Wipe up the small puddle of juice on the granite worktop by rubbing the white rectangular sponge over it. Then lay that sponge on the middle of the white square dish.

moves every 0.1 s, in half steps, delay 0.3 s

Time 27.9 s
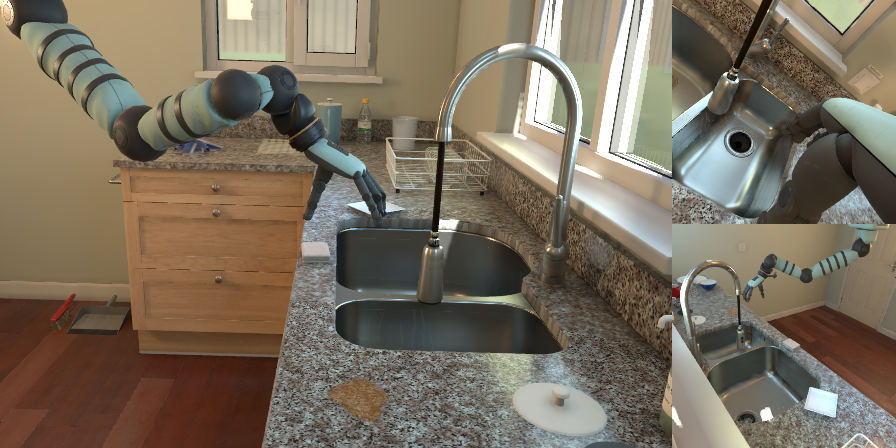C517 R505572494500600500600500499096t515488623i526605624m505606625r484606622l460602603e417543511

hold
B499504500
B497513500
B493525500
B490538500
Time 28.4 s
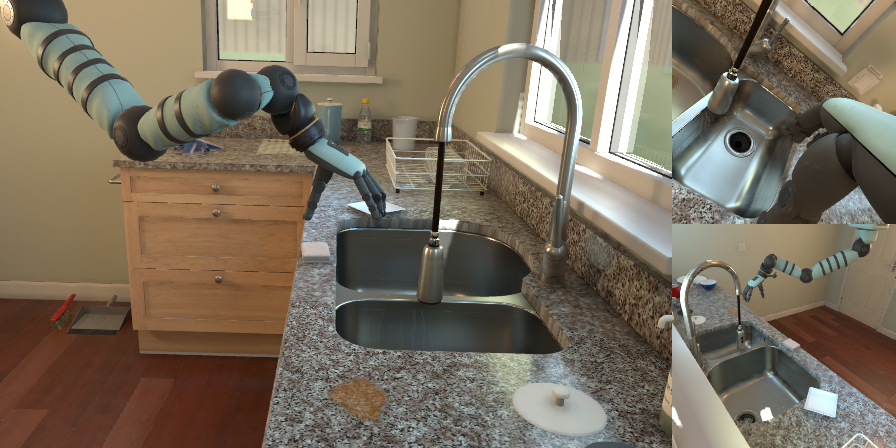C517 R505572494500600500600500499096t515488623i526605624m505606625r484606622l460602603e417543511

B487548500
B486554500
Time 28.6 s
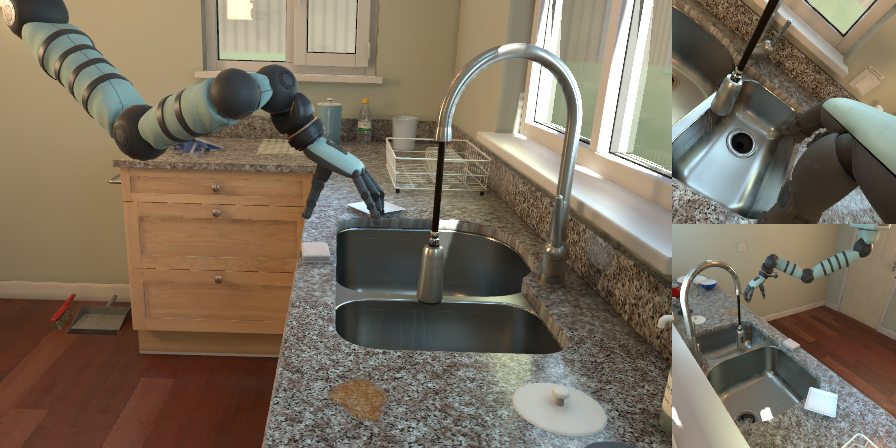C517 R504572497500600500600500499096t515488623i526605624m505606625r484606622l460602603e416543514

B485557500
B485559500
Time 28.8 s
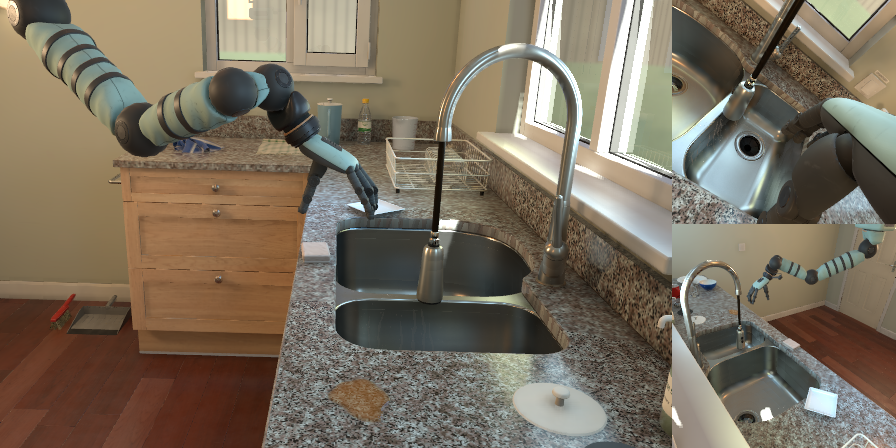C517 R502572507500600500600500499096t515488623i526605624m505606625r484606622l460602603e414543521

B485557500
B486552500
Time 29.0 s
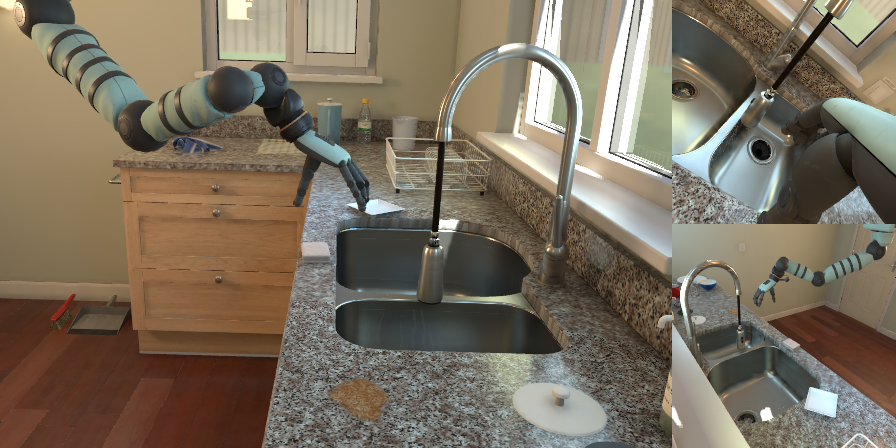C517 R498572523500600500600500499096t515488623i526605624m505606625r484606622l460602603e409543540

B488544500
B491534500
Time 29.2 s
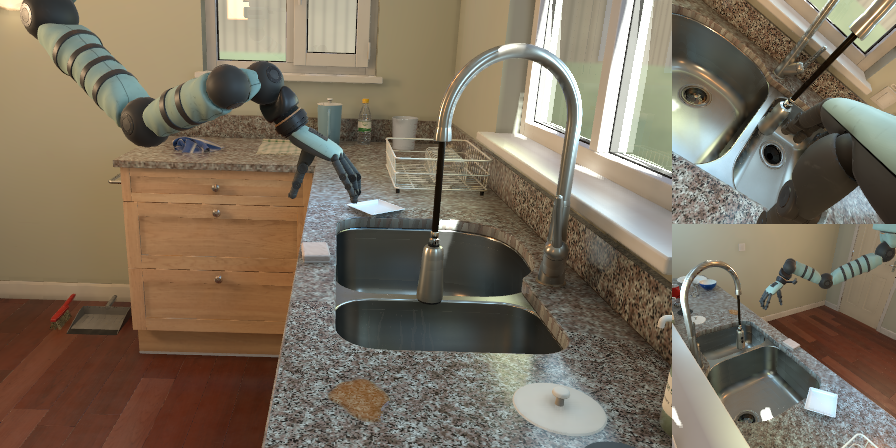C517 R495572536500600500600500499096t515488623i526605624m505606625r484606622l460602603e406543553

B494522500
B497510500
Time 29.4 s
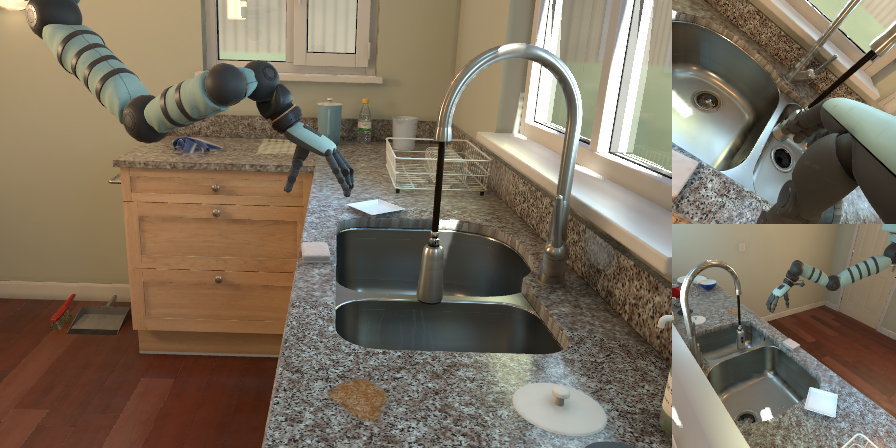C517 R492572544500600500600500499096t515488623i526605624m505606625r484606622l460602603e405543559

hold
hold
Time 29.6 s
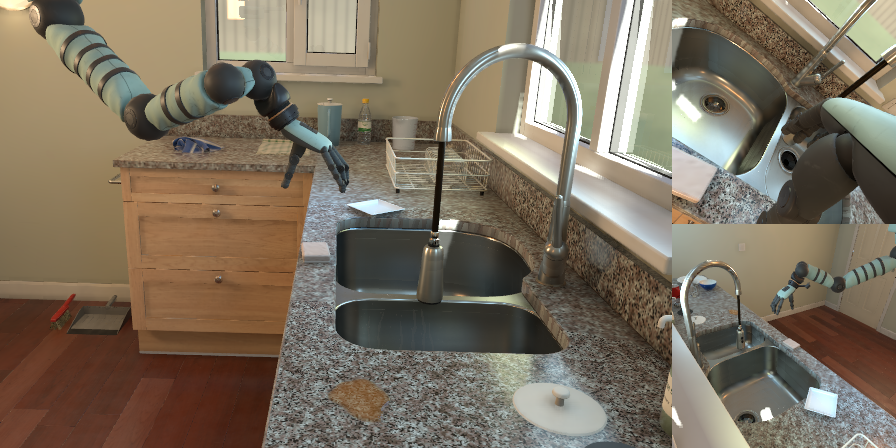C517 R491572551500600500600500499096t515488623i526605624m505606625r484606622l460602603e402543567

hold
hold
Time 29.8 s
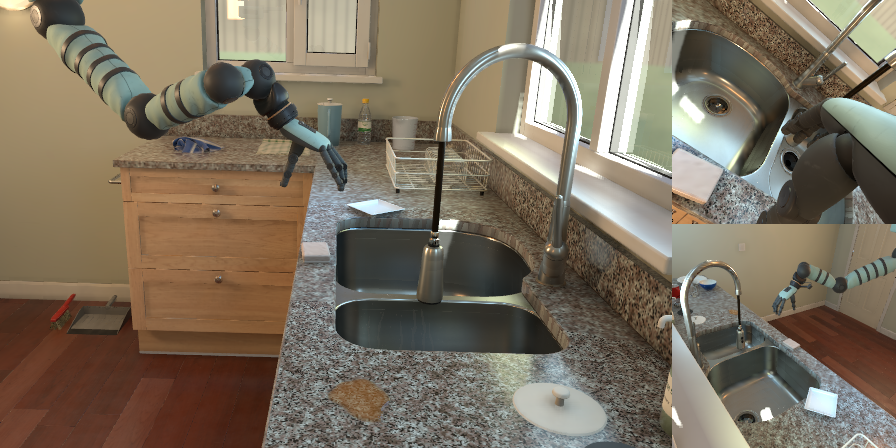C517 R490572552500600500600500499096t515488623i526605624m505606625r484606622l460602603e402543570

hold
R500520513500498500500t500502501i500498501m500497500r500497500l500498501
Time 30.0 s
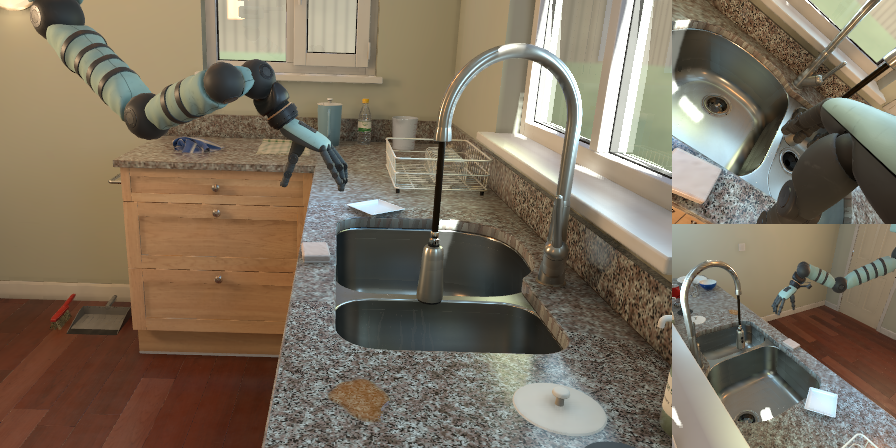C517 R490572552500600500600500499096t515488623i526605624m505606625r484606622l460602603e402543569

R503540526500496500500t500506501i499494501m500494500r501494500l501496502
R503558539500494500500t500509501i499491501m500491500r501491500l501494503
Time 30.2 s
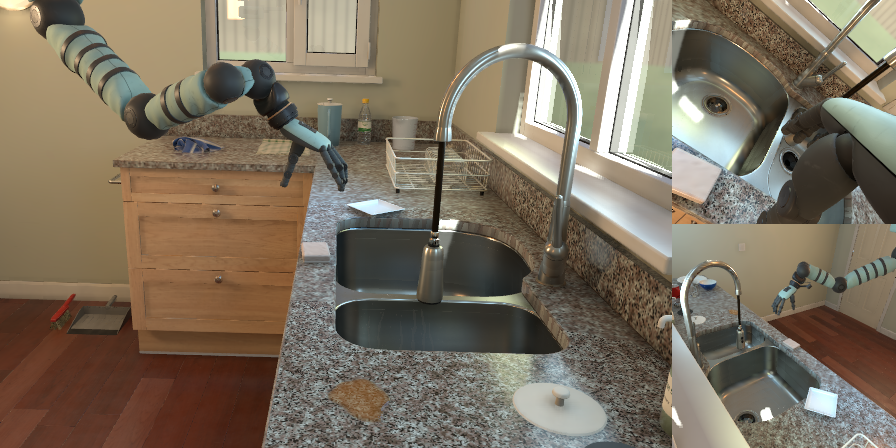C517 R490572552500600500600500499096t515488623i526605624m505606625r484606622l460602603e402543569

R504564543500494500500i500495500m500495500r500495500l501494503
R502570547500494500500t500506500i500496500m500495500r500495500l501495502
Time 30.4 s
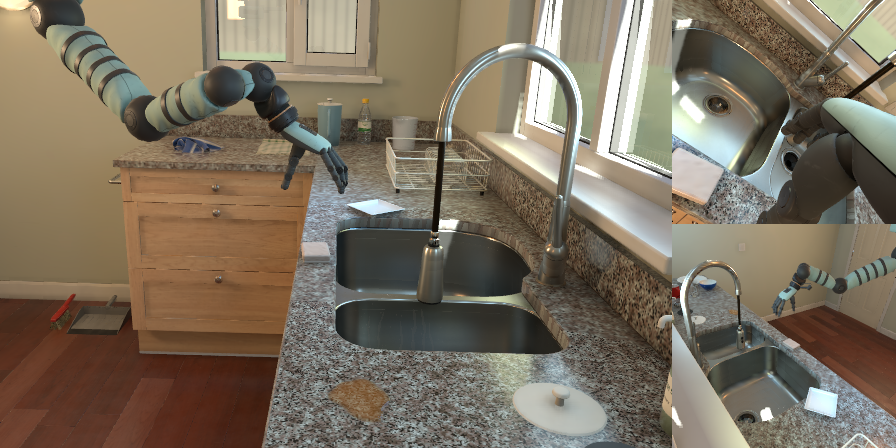C517 R490577555500600500600500501096t515491624i526603625m505603625r484603622l461600604e401546572

R504568546499494498500t500504501i500499500m500499500r500496500l500499501
R502568544500496500500t500514501i499493501m500495500l500499501
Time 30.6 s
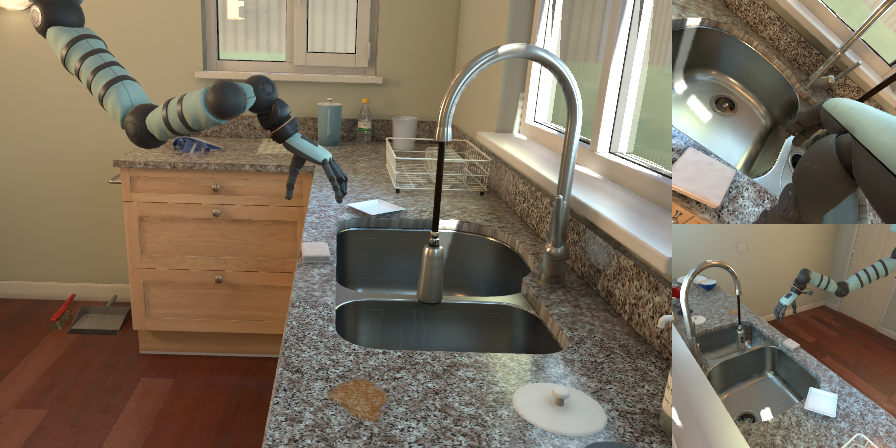C517 R491584560499600500600501503086t515496624i525597626m505598625r485598622l462596606e399551576

R502568544500496500500t500501500i500498500m500498500l500501500
R503560539499496498500t500505500i500498500m500498500l500498501
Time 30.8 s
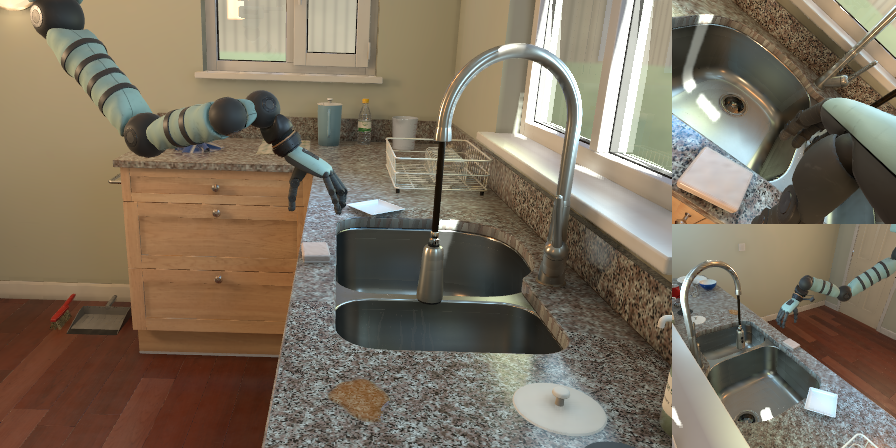C517 R491591565500600500600500506082t515499624i525596626m505597625r485596622l462594607e396557581

R501546530t500494499i500502499
R503524516
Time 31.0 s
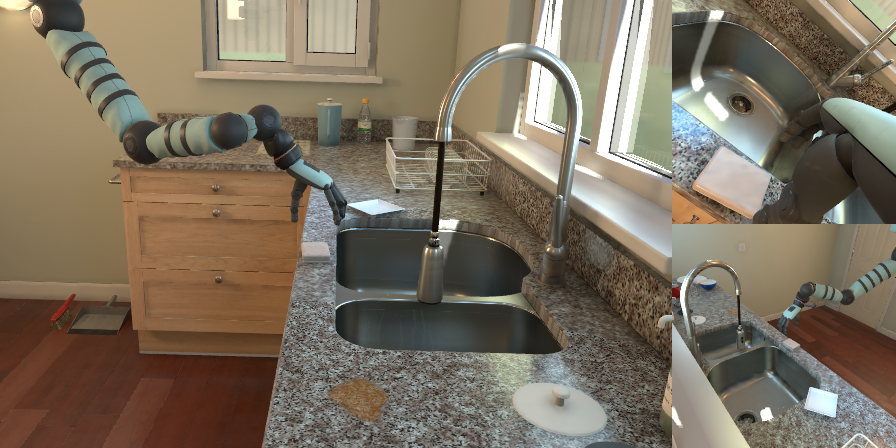C517 R492597569499600500600501506074t515505625i525593626m505595625r485594622l462594607e395559583

R501508504
hold
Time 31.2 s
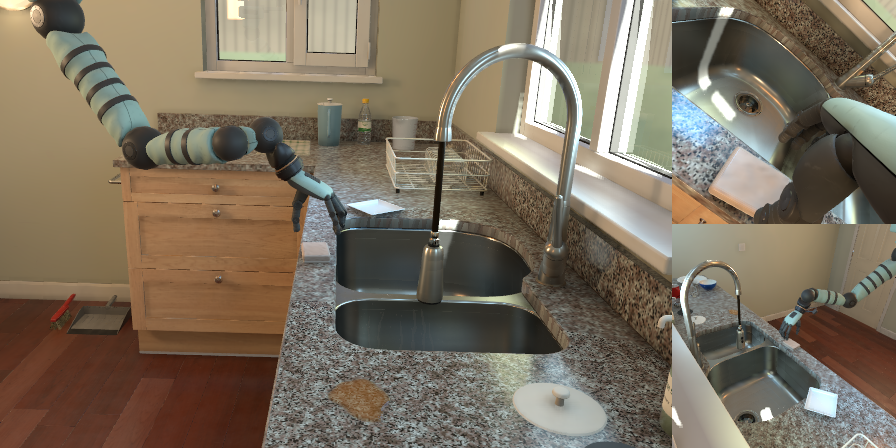C517 R492604573500600500600500508074t515505625i525593626m505594625r485594622l462593607e393563587

R500500500500498500500t500499500
hold
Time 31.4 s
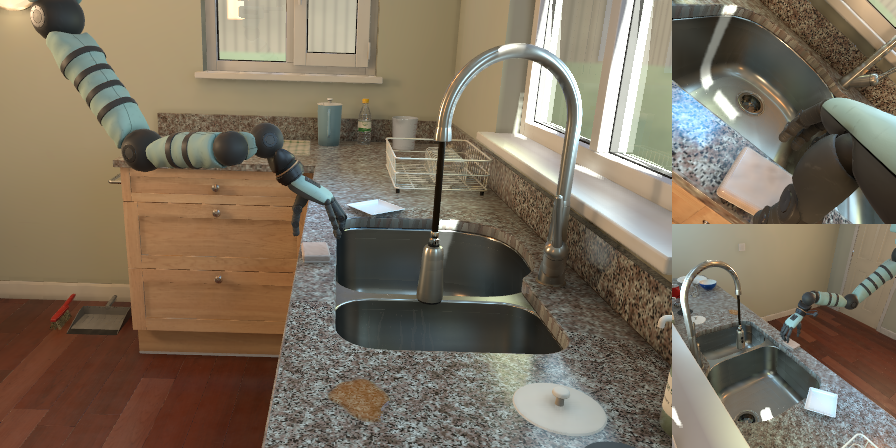C517 R492605574500600500600500508078t515501624i525594625m505594625r485594622l462593608e392565589

R500498500
hold
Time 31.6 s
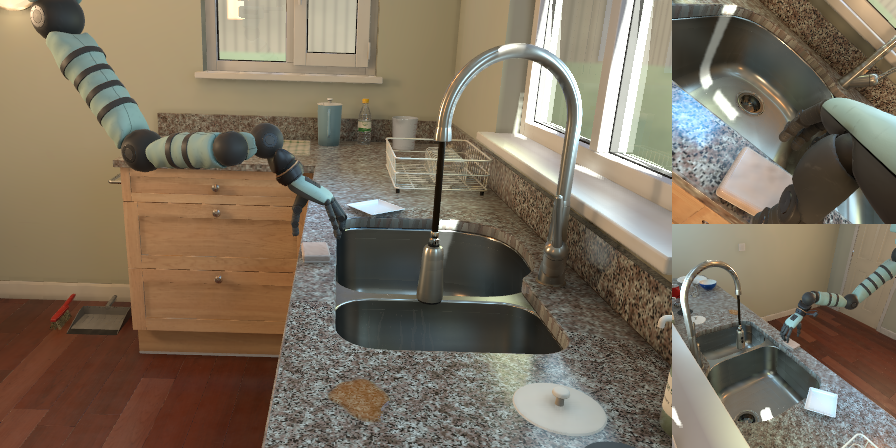C517 R492606574500600500600500508079t515500624i525594625m505594625r485594622l462593608e392565589

R500500500
R500510500e500510500
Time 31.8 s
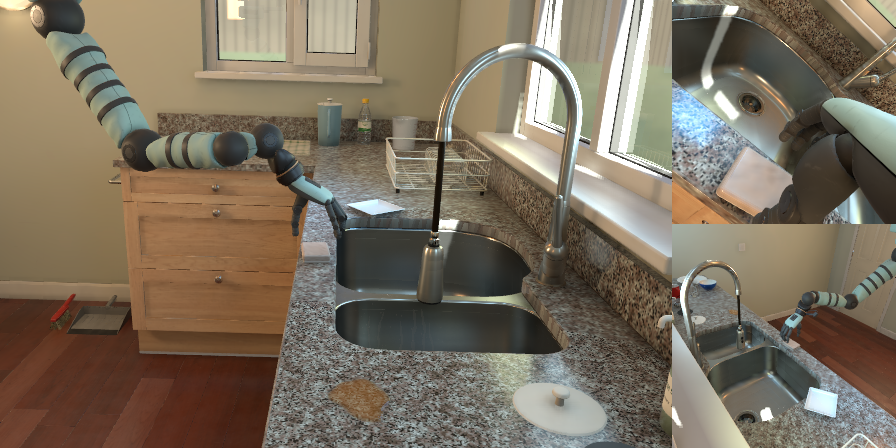C517 R492605574500600500600500509079t515500624i525594625m505594625r485594622l462593608e392565589

R500526500e500528500
R500540500e500540500
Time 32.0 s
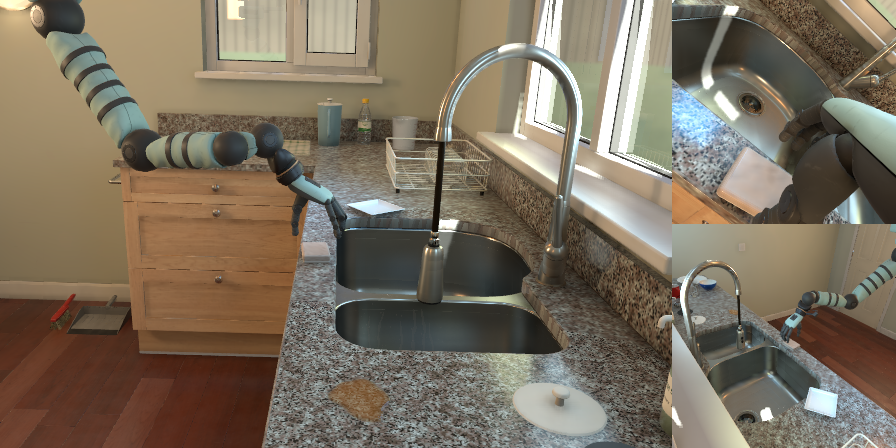C517 R492605574500600500600500509079t515500624i525594625m505594625r485594622l462593608e392565589

R500544500e500542500
R500538500e500540500
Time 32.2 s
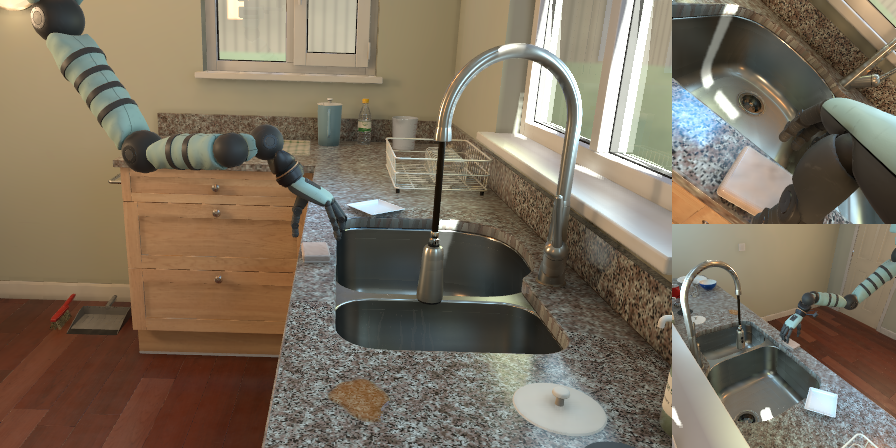C517 R492608574500600500600500509079t515500624i525594625m505594625r485594622l462593608e392568589

R500524500e500528500
hold
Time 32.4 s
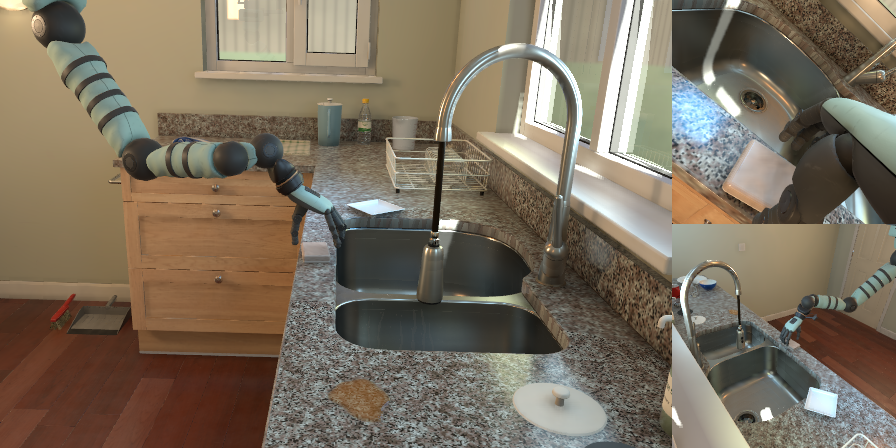C517 R492613574500600500600500509079t515500624i525594625m505594625r485594622l462593608e392572589

hold
hold
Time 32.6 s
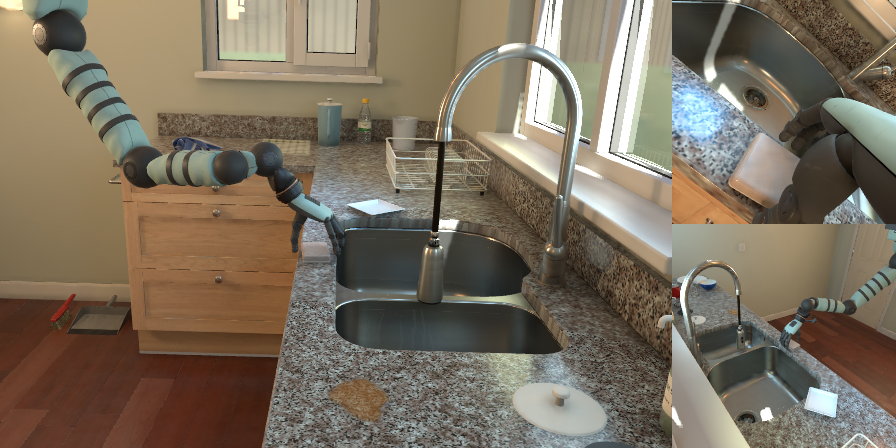C517 R492616574500600500600500509079t515500624i525594625m505594625r485594622l462593608e392575589

hold
hold
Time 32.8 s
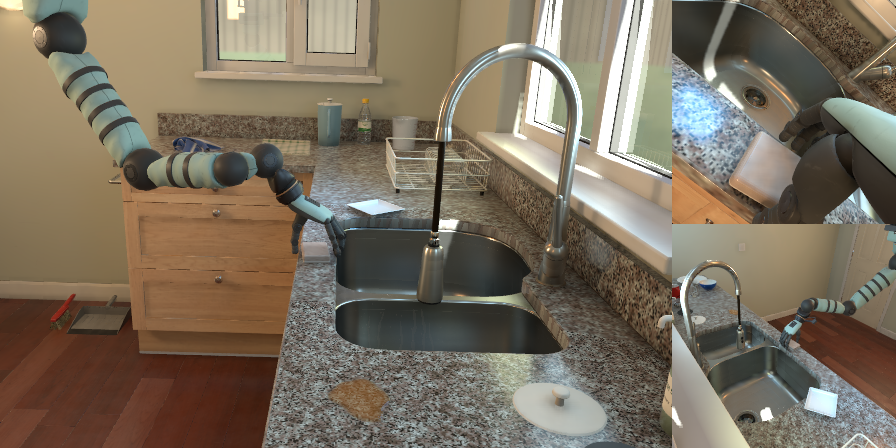C517 R492616574500600500600500509079t515500624i525594625m505594625r485594622l462593608e392576589

R500502500t500503500i500496500m500497500r500497500l501498501
R500504500502500499500t500507500i499493500m500494500r501494500l501495502
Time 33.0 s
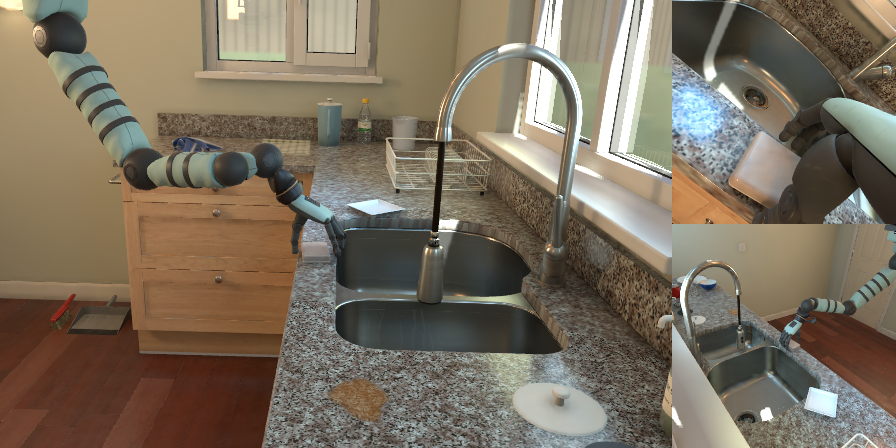C517 R492616574500600500600500509079t515500624i525594625m505594625r485594622l462593608e392576589

Rt500510500i499490500m500491500r501491500l502492502
Rt500511500i499489500m500490500r501490500l502490501
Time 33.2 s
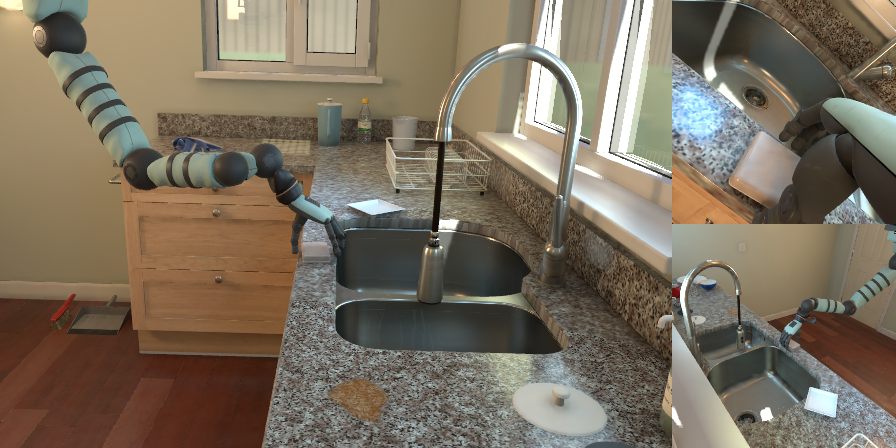C517 R492616574500600500600500509079t515500624i525594625m505594625r485594622l462593608e392576589

Rt500504500i499494500m500494500r500495500l501496500
Rt500504500i500495500m500495500r500495500l500498499
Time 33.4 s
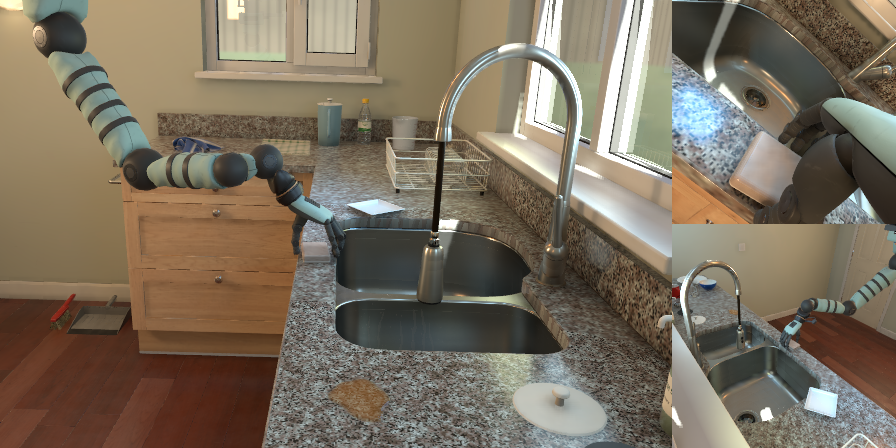C517 R492617574500600500600500509070t515504624i524589625m505590625r485590622l463589609e392576589

Rt500504500m500496500r500496500l501498500
hold
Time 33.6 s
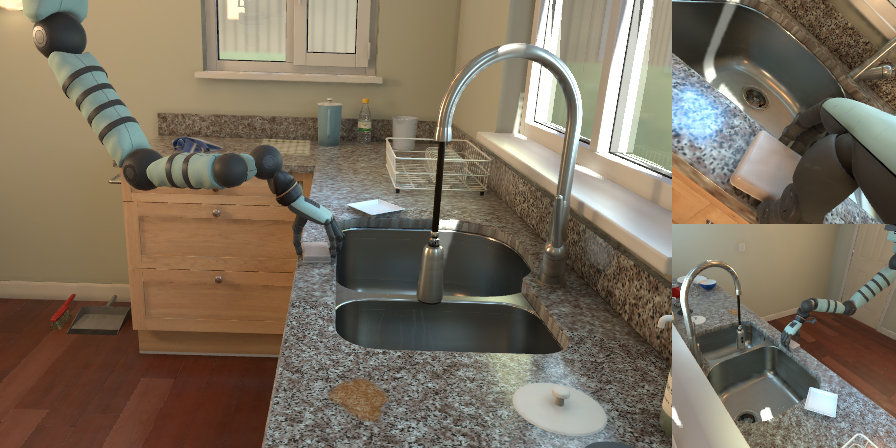C517 R492617574500600500600500509058t515510624i524582625m505584625r486584622l465582610e392576589

Rt499500500i500499500m500499500
R500498500t500505500i500497500m500499500r500495500l501495500
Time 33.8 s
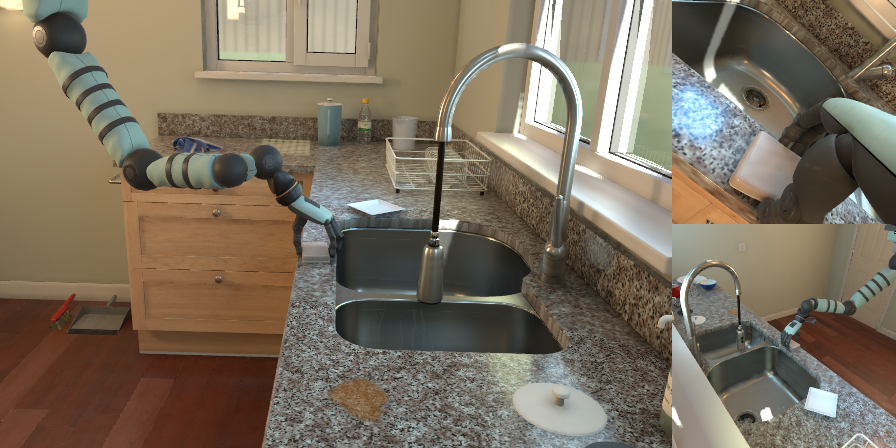C517 R492617574500600500600500509057t515510624i524581625m505582625r486582622l465582609e392576589

R500486500t500510500i500495500m500497500r501494500
R500470497t501513499i500494499m500497499
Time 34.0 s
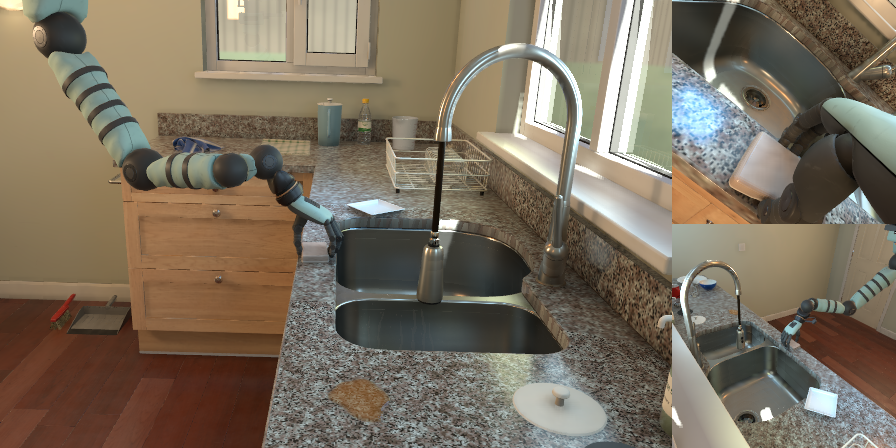C517 R492617574500600500600500509055t515511624i523580625m505580625r486580622l465580610e392576589

R501458492t501512498i499494499m500496499r500496500l501497500
R502454480500498500500t500509499i500494500m500496500r500495500l501496500
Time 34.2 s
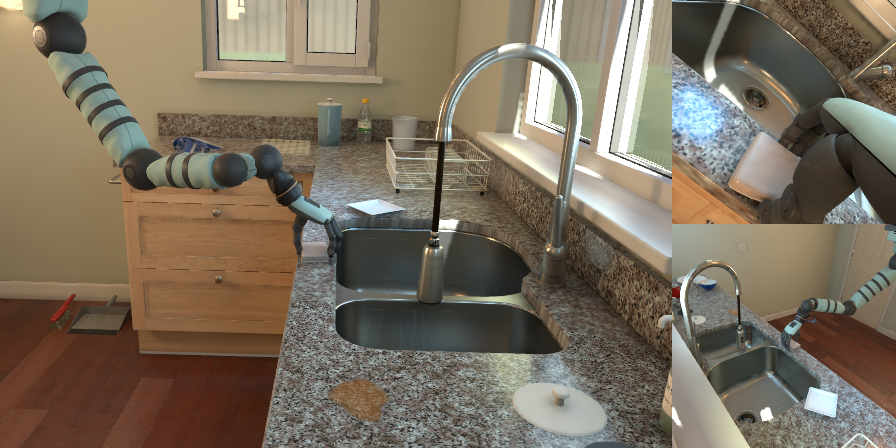C517 R492616574500600500600500509054t515511625i523579625m505580625r486578622l466577610e392576589

R503464459t500505499i500496500
R506480444501498502500t500503500m500497500r500495499l501497500
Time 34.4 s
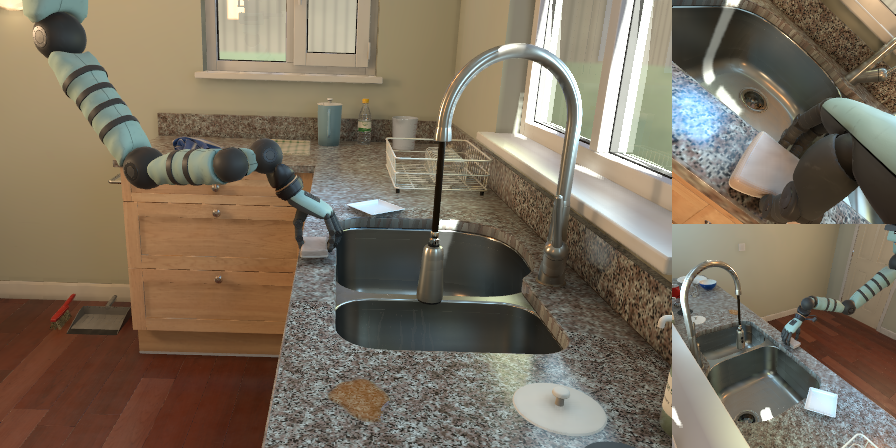C517 R492611573501600500600499509045t516517624i523576625m505578625r487576622l466575610e393574587

R501492460t500502500m500497500r500495499l501497500
R502496486i500498500
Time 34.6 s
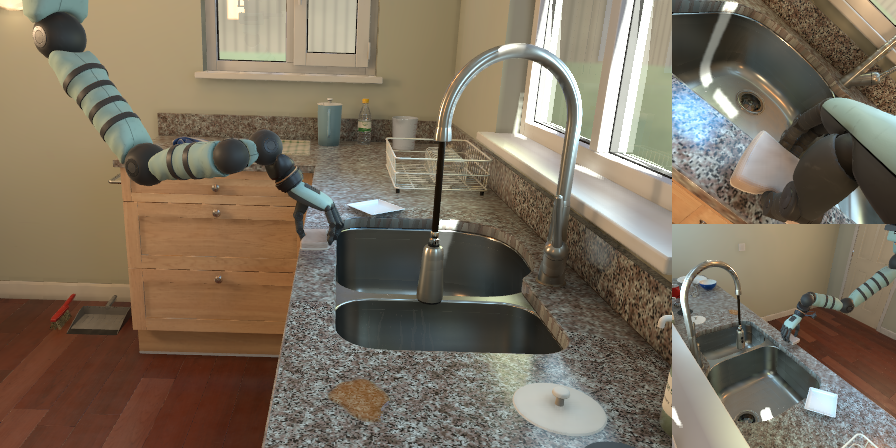C517 R492607569501600500600499509042t516518624i523575625m505577625r487574622l467572610e395570583

Rt499502500
hold
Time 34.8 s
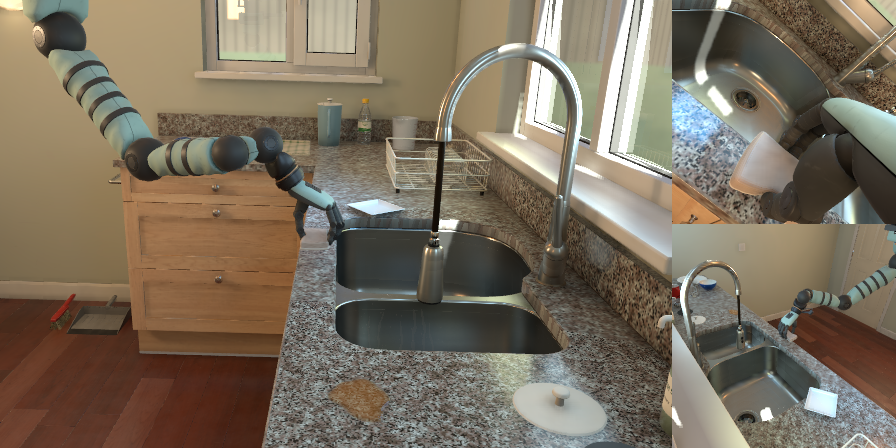C517 R493606564500600500600500510043t516517624i523574625m505576625r487572622l467571610e396568581

hold
Rt500503500
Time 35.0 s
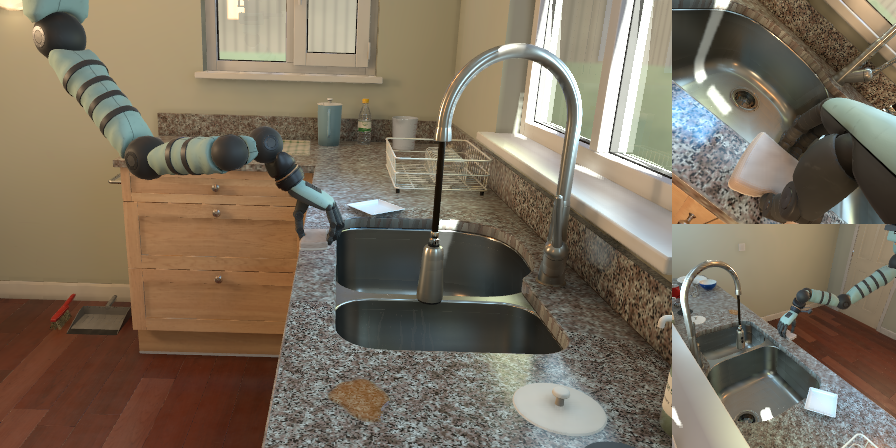C517 R493606564500600501599500510044t516516624i523574625m505575626r487571622l467569610e397567580

Ri500499500 B500498500
B501492500
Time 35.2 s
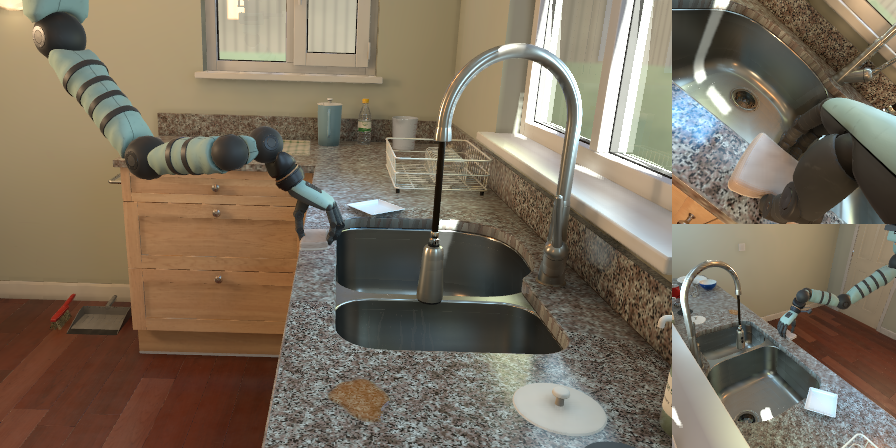C517 R493606564500600501599500510045t515515625i523574625m505575626r487571622l467569610e397567580

B501485500
B502477500
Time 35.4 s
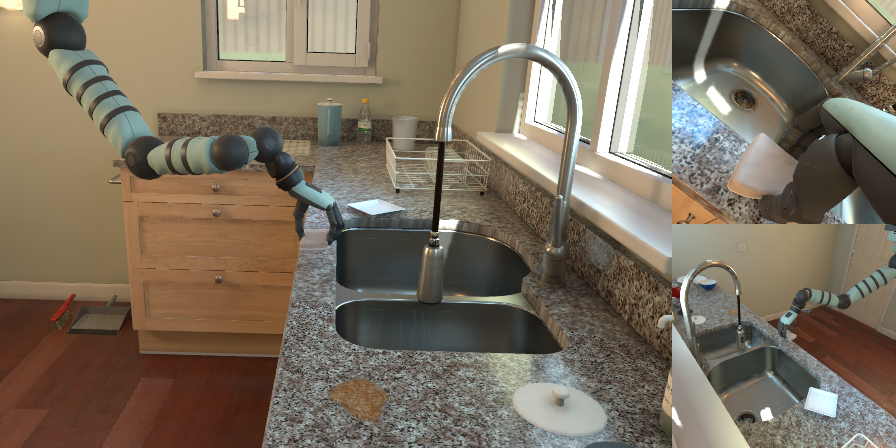C517 R493606564500600501599500510045t515514625i523574625m505575626r487571622l467569610e397567580

B502470500
B503463500
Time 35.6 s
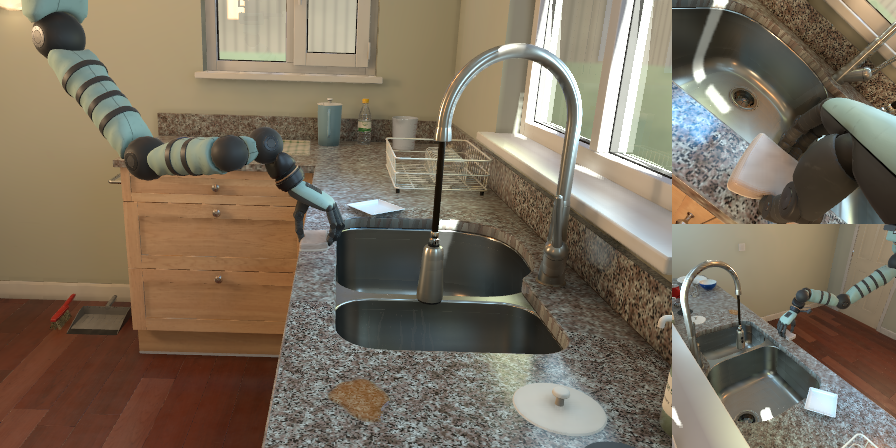C517 R493606561500600501599500510046t515514625i523575625m505575626r487571622l467569610e397567577

B503457501
B504451501
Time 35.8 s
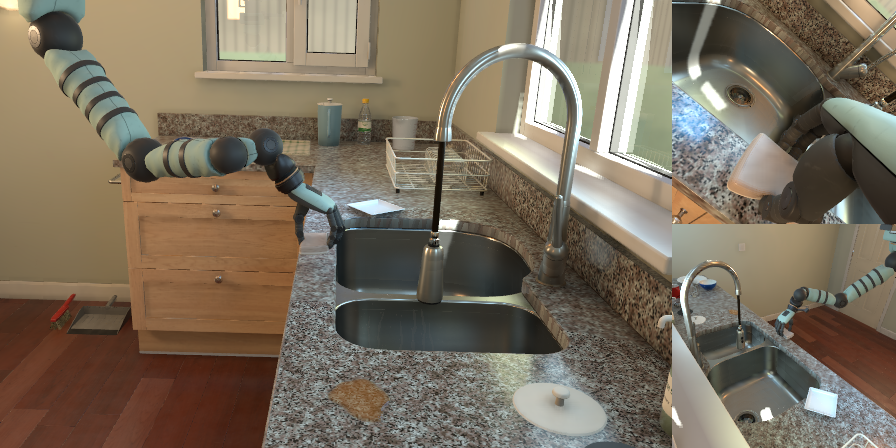C517 R493606556500600501599500510046t515514625i523575625m505575626r487571622l467569610e397567574

B504446500
B504441500
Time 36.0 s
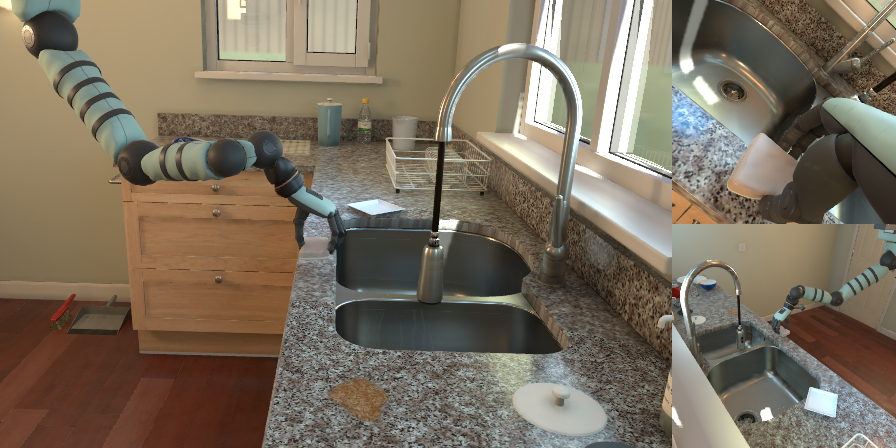C517 R494606548500600501599500510046t515514625i523575625m505575626r487571622l467569610e398567566

B505437500
B505434501
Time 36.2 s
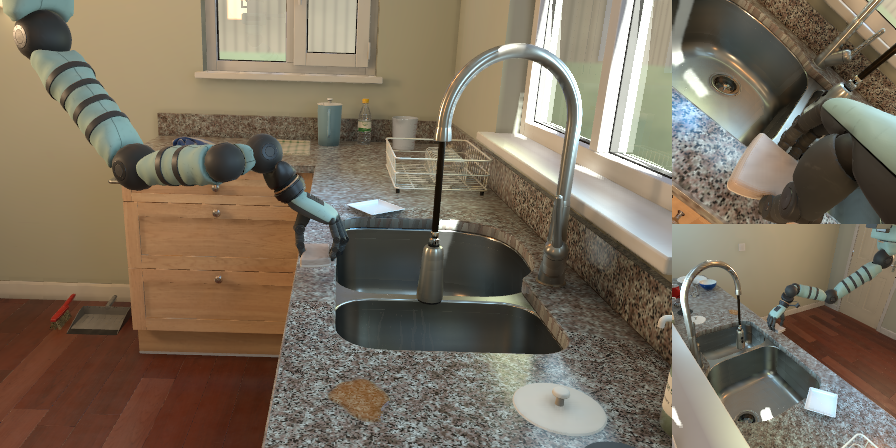C517 R495606537500600501599500510046t515514625i523575625m505575626r487571622l467569610e398567555

B505433501
B505431500
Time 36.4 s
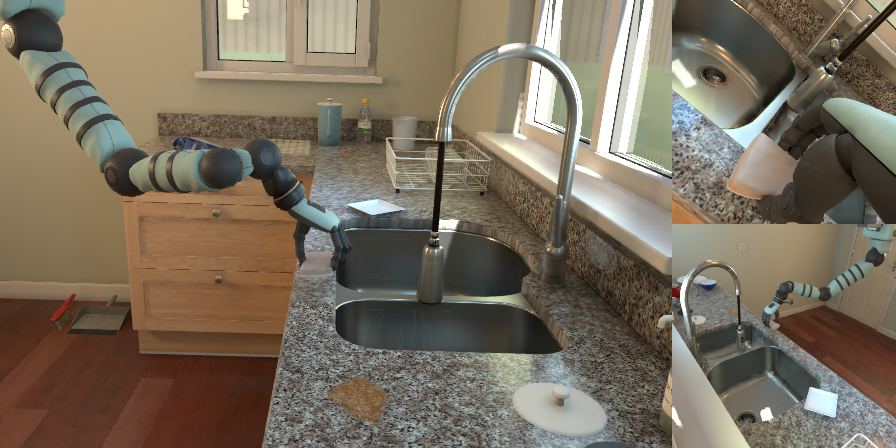C517 R496606519500600501599500510046t515514625i523575625m505575626r487571622l467569610e400567535

B505431500
B505431501
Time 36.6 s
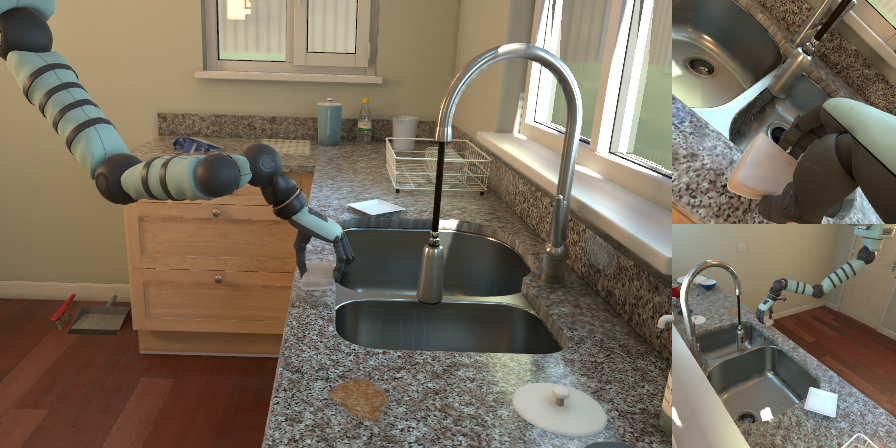C517 R497606508500600501599500510046t515514625i523575625m505575626r487571622l467569610e400567528

B505432501
B505434500
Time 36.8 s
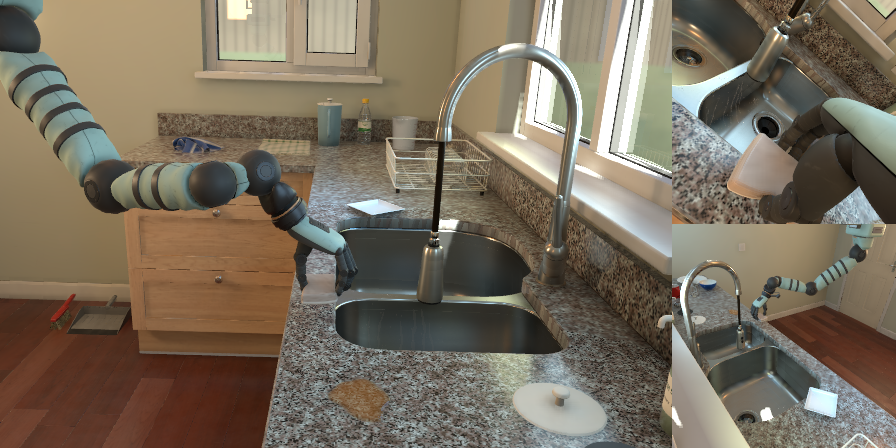C517 R498606493500600501599500510046t515514625i523575625m505575626r487571622l467569610e401567512

B505437500
B505441501
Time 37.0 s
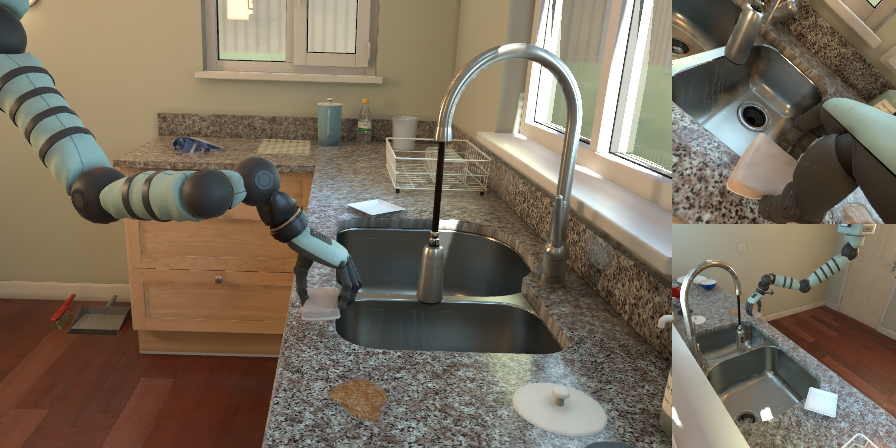C517 R499606477500600501599500511046t515514625i523575625m505575626r487571622l467569610e402567497

B504446501
B504451500
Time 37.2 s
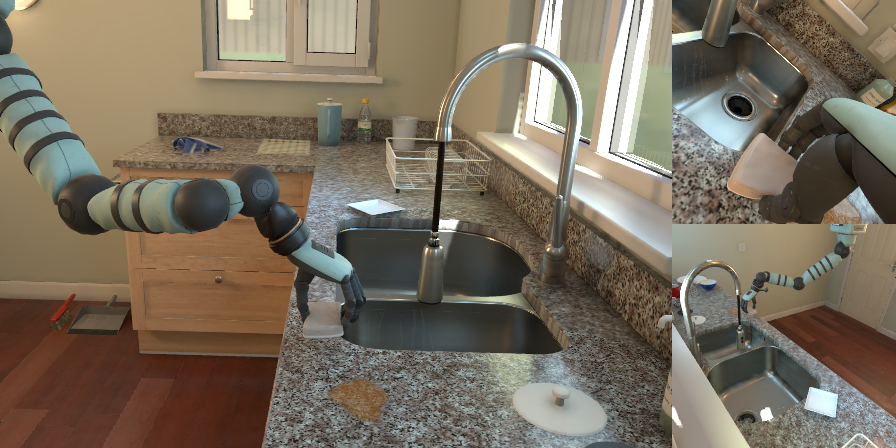C517 R500606463500600501599500511046t515514625i523575625m505575626r487571622l467569610e404567482

B503456500
B503463500
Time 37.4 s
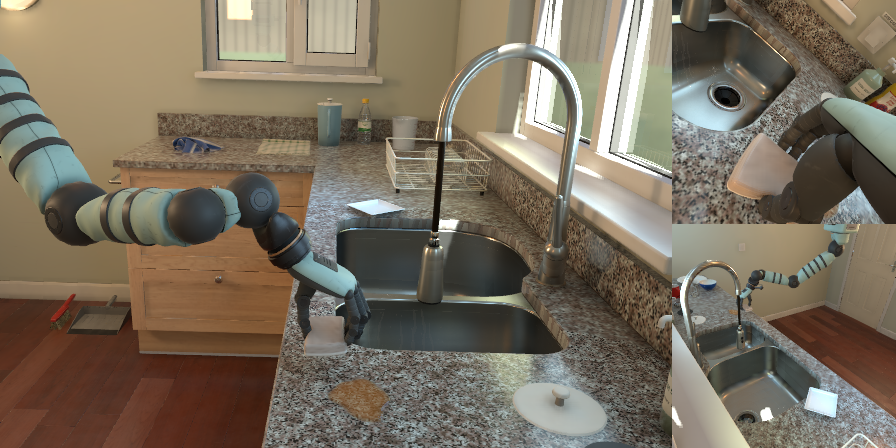C517 R501606450500600501599500511046t515514625i523575625m505575626r487571622l467569610e405567469

B502470500
B502477500
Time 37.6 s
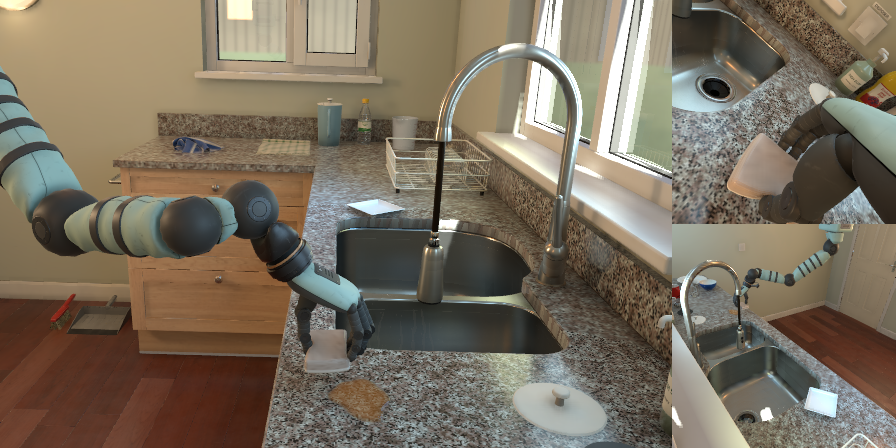C517 R502606437500600501599500511046t515514625i523575625m505575626r487571622l467569610e406567453

B501484500
B501491500
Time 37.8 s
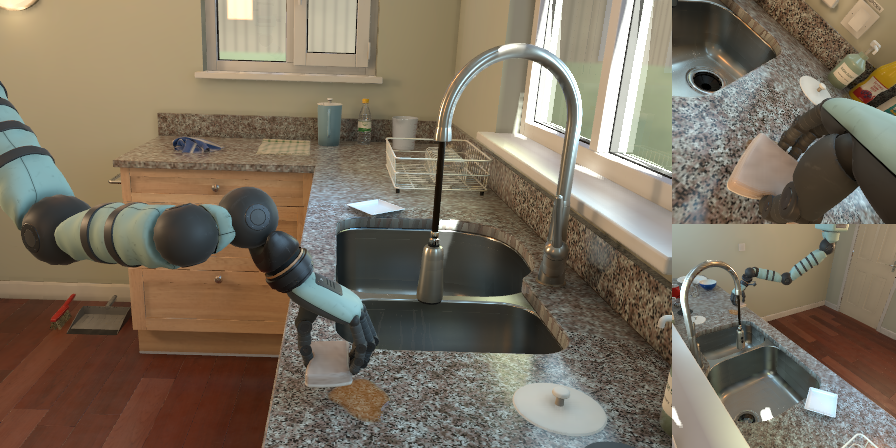C517 R502606431500600501599500511046t515514625i523575625m505575626r487571622l467569610e406567449

hold
hold
